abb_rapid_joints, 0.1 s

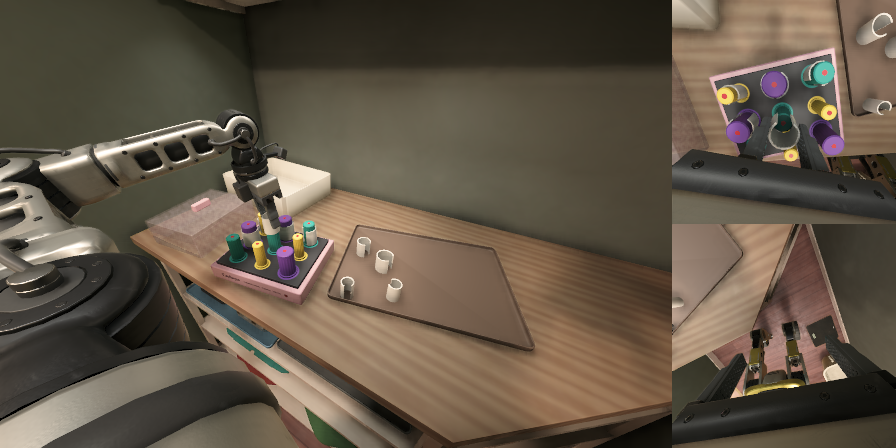R joints 123 41 -88 118 -57 98 -100, 317 -126 270, 0 0 -100, 0 -100 0, 110. L joints 84 102 -75 111 -87 91 7, 319 492 144, 14 0 -99, -4 -100 0, 36. Torso joints 403. Base. Head 44 34. Camera 104 62 435, 60 58 -56, 70 -72 0
T_ROB_R: MoveAbsJ [122.8,40.8,-88.4,117.7,-57.0,98.3,-100.4], vmax, fine, tool0;
T_ROB_R: g_MoveTo 110.0;
T_ROB_L: MoveAbsJ [84.5,102.3,-75.0,110.7,-86.6,90.6,6.7], vmax, fine, tool0;
T_ROB_L: g_MoveTo 36.1;
Set_torso [403.1];
Set_base [0.0,0.0,0.0];
Set_head [44.1,33.9];

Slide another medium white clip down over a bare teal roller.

T_ROB_R: MoveAbsJ [122.8,40.7,-88.5,117.6,-57.0,98.3,-100.4], vmax, fine, tool0;
T_ROB_L: MoveAbsJ [82.2,103.0,-77.9,111.4,-87.8,85.5,6.5], vmax, fine, tool0;
T_ROB_L: g_MoveTo 32.7;
